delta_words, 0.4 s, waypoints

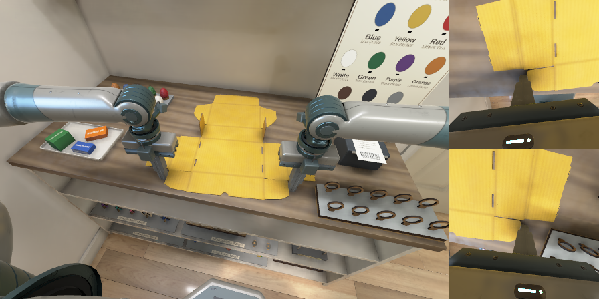R 202 513 311, 0 100 0, 99 0 -11, 0. L -191 513 353, 0 100 0, 99 0 -11, 0. Base. Head 13 48. Camera 525, 0 75 67, 100 0 0

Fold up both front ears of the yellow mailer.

R left 9 up 19 away 1 tipaway 0 L right 9 up 19 near 1 tipaway 0
